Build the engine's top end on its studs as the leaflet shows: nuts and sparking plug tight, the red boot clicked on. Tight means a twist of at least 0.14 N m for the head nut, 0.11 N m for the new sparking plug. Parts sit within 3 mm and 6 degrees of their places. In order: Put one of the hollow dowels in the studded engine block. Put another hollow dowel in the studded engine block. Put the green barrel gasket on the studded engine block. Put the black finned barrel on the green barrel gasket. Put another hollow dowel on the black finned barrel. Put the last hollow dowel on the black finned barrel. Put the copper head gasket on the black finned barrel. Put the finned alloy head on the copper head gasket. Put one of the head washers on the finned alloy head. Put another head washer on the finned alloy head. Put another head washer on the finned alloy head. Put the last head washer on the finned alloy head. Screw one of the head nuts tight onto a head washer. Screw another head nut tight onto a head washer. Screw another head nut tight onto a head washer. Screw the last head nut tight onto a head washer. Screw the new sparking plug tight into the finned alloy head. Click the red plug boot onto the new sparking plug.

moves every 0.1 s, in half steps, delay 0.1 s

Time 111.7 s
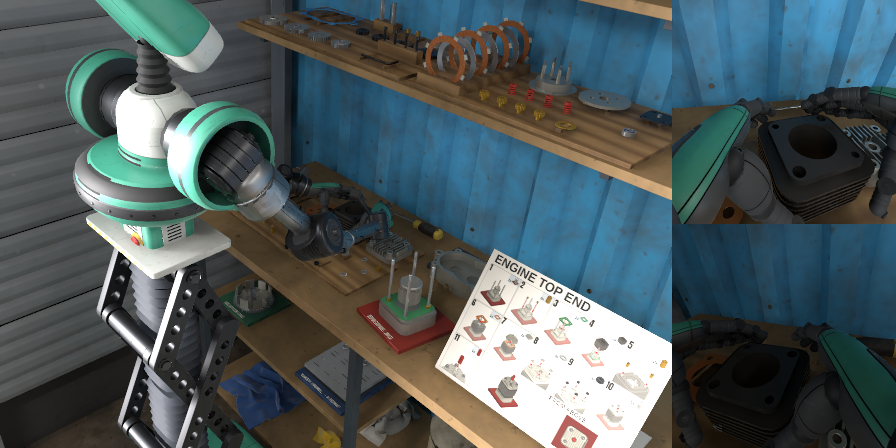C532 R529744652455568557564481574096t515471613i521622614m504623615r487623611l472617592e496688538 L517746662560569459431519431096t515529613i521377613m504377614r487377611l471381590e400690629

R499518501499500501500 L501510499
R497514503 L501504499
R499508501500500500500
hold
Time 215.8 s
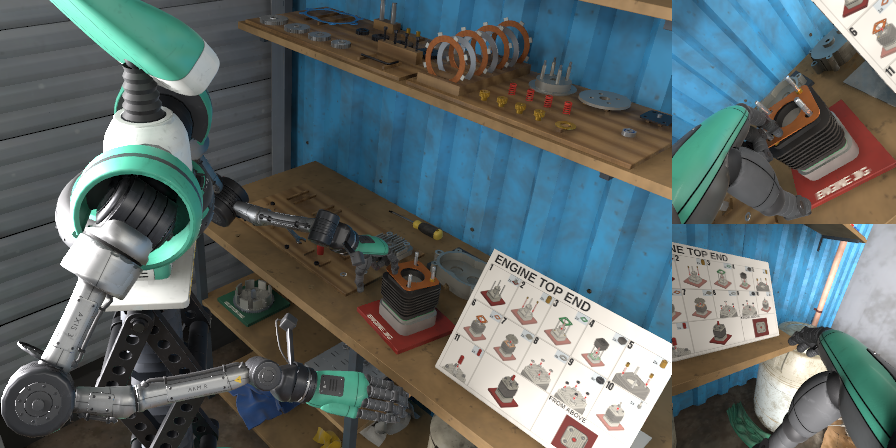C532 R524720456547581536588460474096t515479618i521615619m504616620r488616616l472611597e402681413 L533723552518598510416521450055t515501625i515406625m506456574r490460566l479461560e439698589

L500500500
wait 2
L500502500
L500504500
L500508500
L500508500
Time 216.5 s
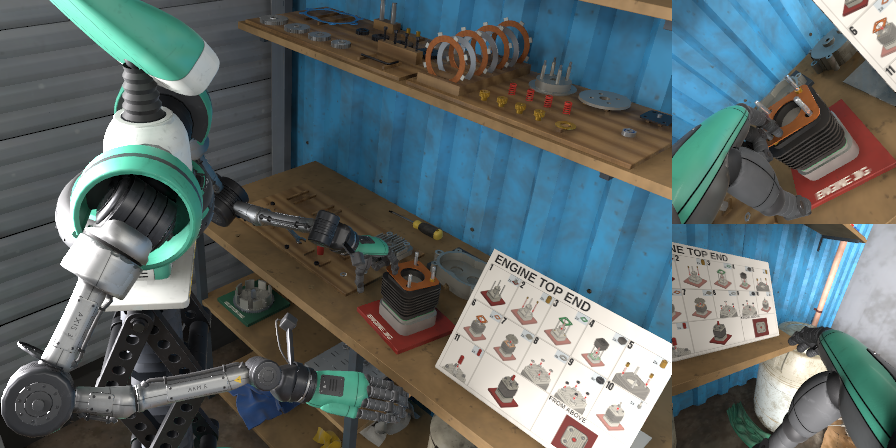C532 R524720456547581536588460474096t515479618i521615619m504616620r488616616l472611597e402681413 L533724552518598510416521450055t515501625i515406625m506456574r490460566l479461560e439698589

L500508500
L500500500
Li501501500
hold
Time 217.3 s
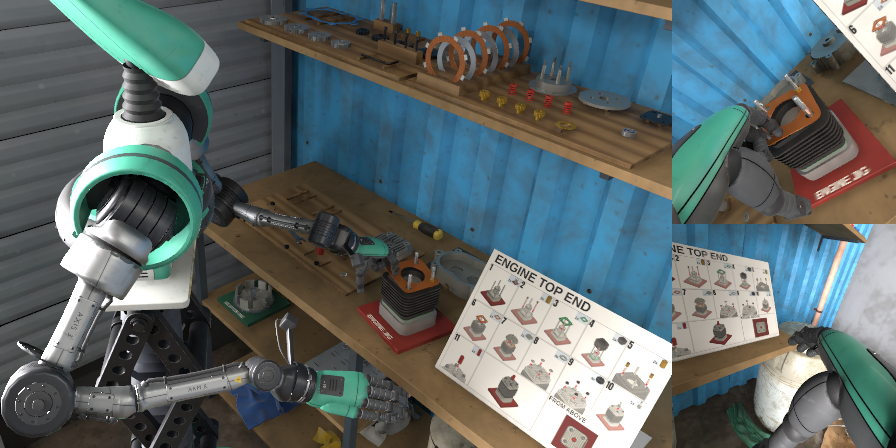C532 R524720456547581536588460474096t515479618i521615619m504616620r488616616l472611597e402681413 L533725552518598510416521451055t515501625i515405625m506456574r490460566l479461560e439698589

L500500503
L501500504
L502502506
L502502506i500501500
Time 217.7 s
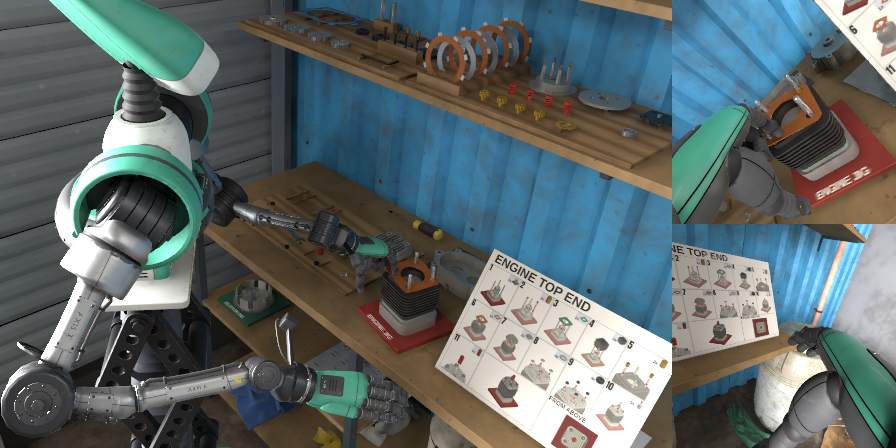C532 R524720456547581536588460474096t515479618i521615619m504616620r488616616l472611597e402681413 L533724552518598510416521451055t515501625i515406626m506456574r490460566l479461560e439698590

L501500507501500502500
L500496506
L492488499
L485482492498500501500i500500499
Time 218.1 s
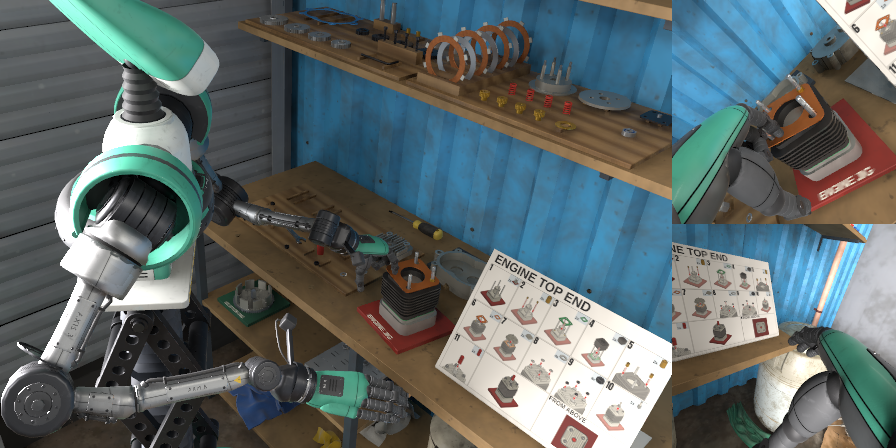C532 R524720456547581536588460474096t515479618i521615619m504616620r488616616l472611597e402681413 L533724553518598511415521451055t515501625i515406626m506456574r490460566l479461560e439698590

L497486490495500507500
L516492491490500516500i500499500
L535488494487500524500
L542480493485500526500e561476479
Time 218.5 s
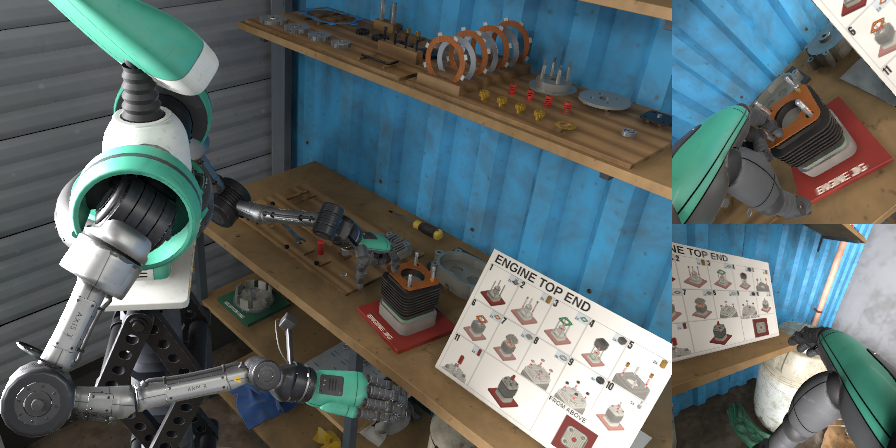C532 R524720456547581536588460474096t515479618i521615619m504616620r488616616l472611597e402681413 L535721551508600505414509450055t515501625i515406625m506456574r490460566l479461560e443697587

L530482495489500518500e548478491
hold
hold
hold
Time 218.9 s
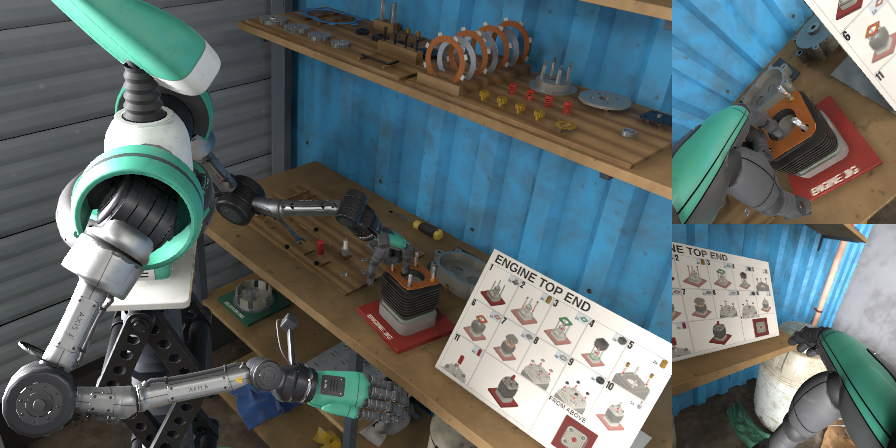C532 R525720456547581536588460474096t515479618i521615619m504616620r488616616l472611597e402681413 L538719550499600500413500450055t515501625i515406626m506456574r490460566l479461560e449694585

hold
hold
hold
L496498501503500497500
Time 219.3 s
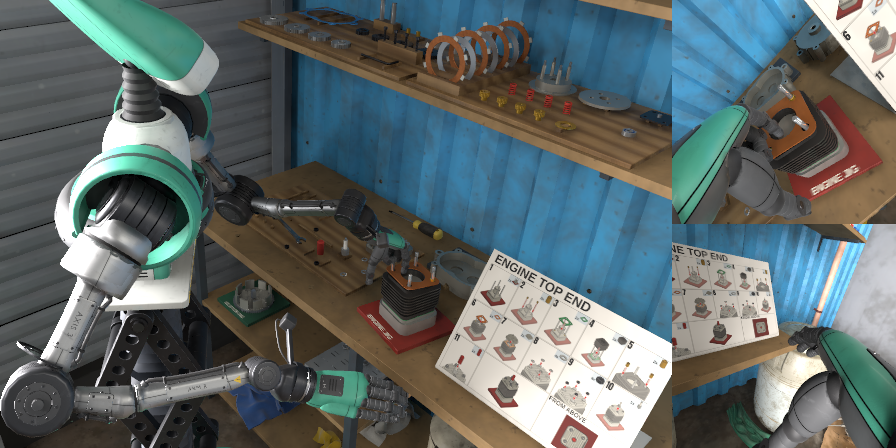C532 R524720456547581536588460474096t515479618i521615619m504616620r488616616l472611597e402681413 L538719550500600500413500450055t515501625i515406626m506456574r490460566l479461560e449695585

L488498502506500492500
L480502501508500485500
L477510501510500481500
L477516501510500481500
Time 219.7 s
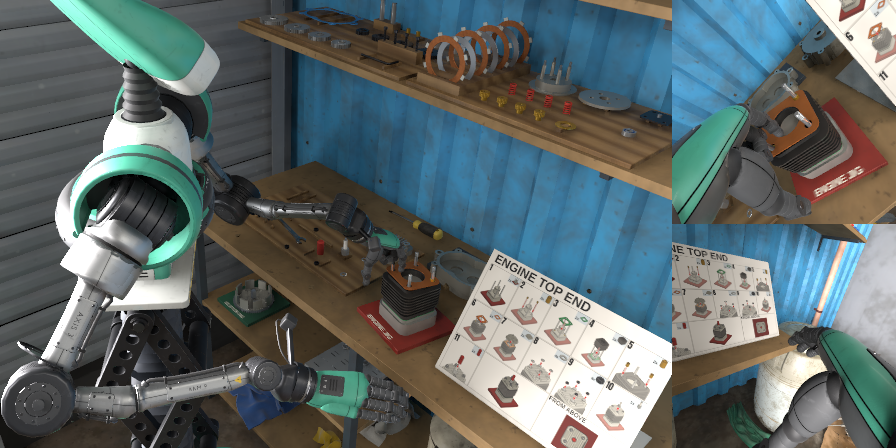C532 R524720456547581536588460474096t515479618i521615619m504616620r488616616l472611597e402681413 L536719550507600505414509450055t515501625i515406626m506456574r490460566l479461560e446696587

L480518501510500484500
L487516500507500489500
L494514500503500495500
L500508500
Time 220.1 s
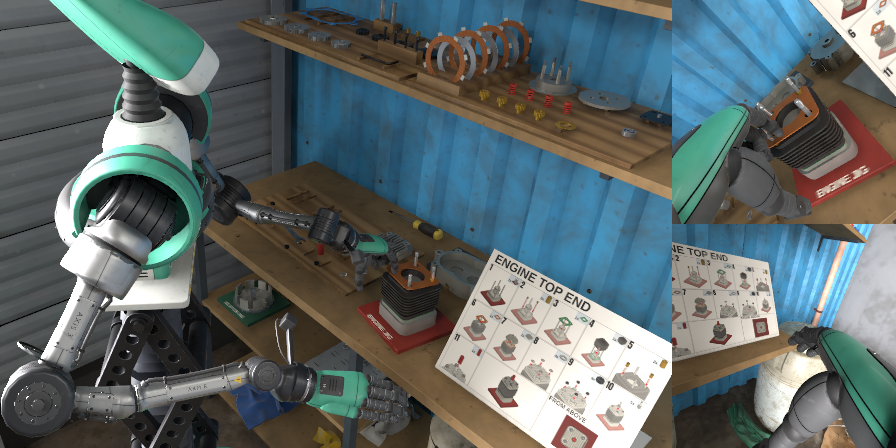C532 R524720456547581536588460474096t515479618i521615619m504616620r488616616l472611597e402681413 L533723551518598511416521451055t515501625i515406626m506456574r490460566l479461560e440698590

L500504500
hold
hold
hold
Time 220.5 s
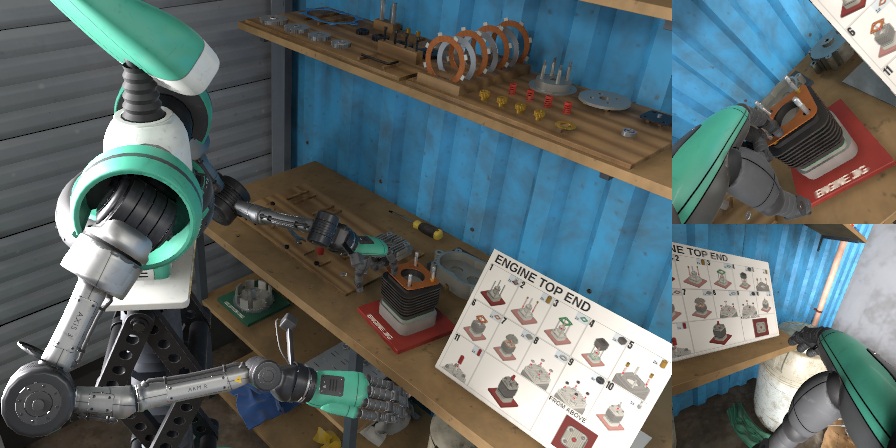C532 R524720456547581536588460474096t515479618i521615619m504616620r488616616l472611597e402681413 L533723551518598511416521451055t515501625i515406626m506456574r490460566l479461560e440698590

L501500502
L503500503
hold
L503498503
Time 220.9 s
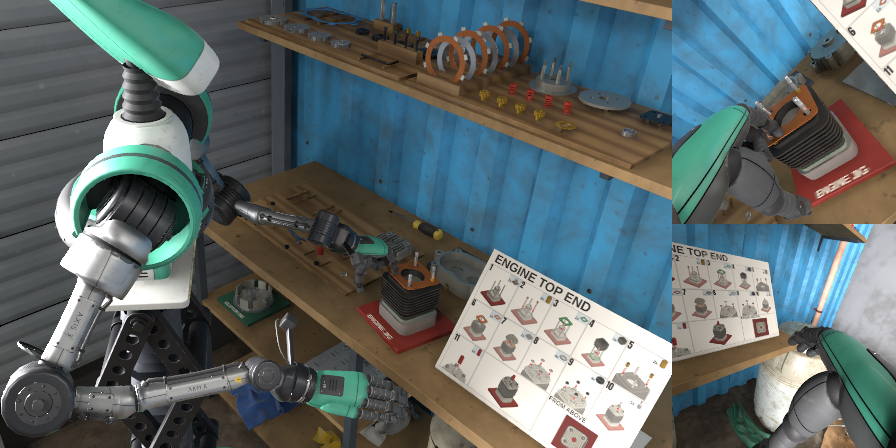C532 R524720456547581536588460474096t515479618i521615619m504616620r488616616l472611597e402681413 L533723551518598511416521451055t515501625i515406626m506456574r490460566l479461560e440698590

hold
hold
hold
hold
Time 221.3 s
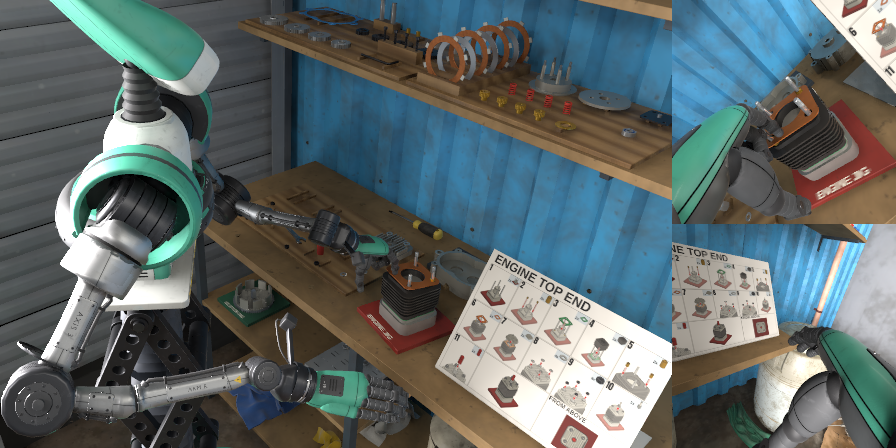C532 R524720456547581536588460474096t515479618i521615619m504616620r488616616l472611597e402681413 L533723551518598511416521451055t515501625i515406626m506456574r490460566l479461560e440698590

L498502501
L498504501
L500506500
L500506500
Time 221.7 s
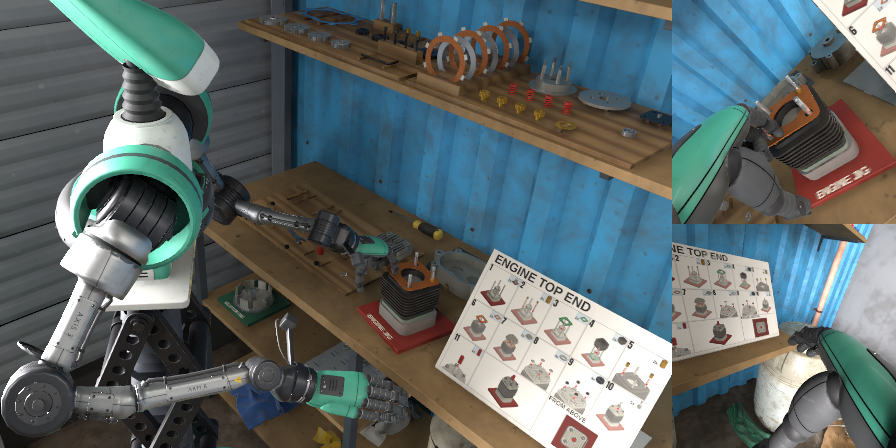C532 R524720456547581536588460474096t515479618i521615619m504616620r488616616l472611597e402681413 L533724552518598511416521451055t515501625i515406626m506456574r490460566l479461560e440698590

L500508500
L500508500
L500498500
hold
